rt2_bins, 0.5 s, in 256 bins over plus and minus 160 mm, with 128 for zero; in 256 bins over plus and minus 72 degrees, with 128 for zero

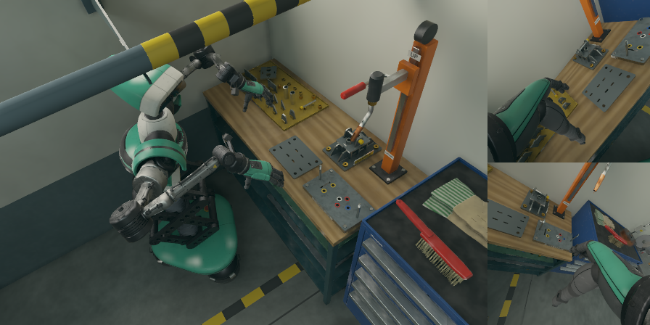R 421 -355 277, 0 0 -100, 100 0 0, 96, tips 15 -12 123, 21 106 124, 4 106 125, -13 107 122, -28 104 102. L 482 64 262, 0 0 -100, -100 0 0, 96, tips 15 12 123, 23 -106 124, 6 -106 125, -10 -40 66, -21 -39 60. Base. Camera 377 -1056 1217, -1 65 -76, 98 -16 -15

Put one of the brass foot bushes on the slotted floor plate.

0 128 128 128 128 128 128 0 128 128 128 128 128 128 128 128 128 128 128 128 128 128 128 128 128 128 128 128 128 0 128 128 128 128 128 128 128 128 128 128 128 128 128 128 128 169 130 111
